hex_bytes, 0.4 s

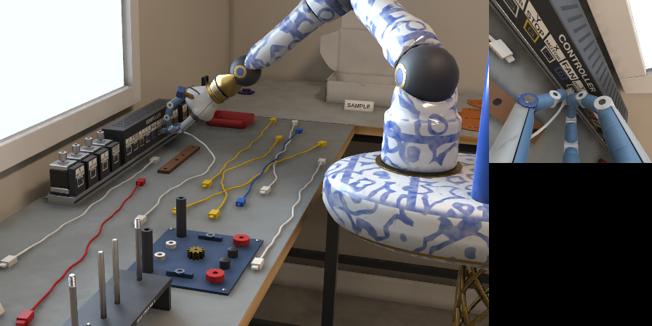R -180 467 1747, -75 61 23, -2 -37 93, 5, tips 0 -15 145, 1 0 140, -12 9 146. Base. Camera 527, 1 31 95, 100 -2 0

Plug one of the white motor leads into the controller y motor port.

7F37F57F072DA3586EFFF80080C7FC7EE7F57F58147DF7E3800800800
